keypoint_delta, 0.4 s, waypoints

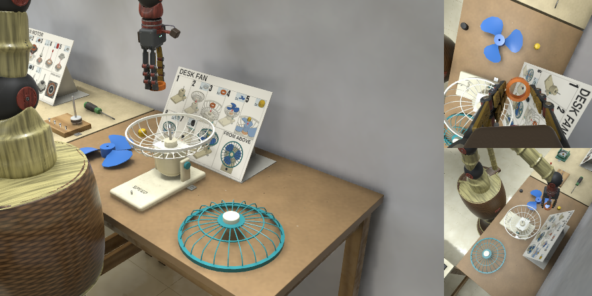R -220 511 1514, 0 100 1, 33 -1 94, 56. Camera 779, 0 45 89, 100 0 0

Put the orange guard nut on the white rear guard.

R543485357533499503470502489
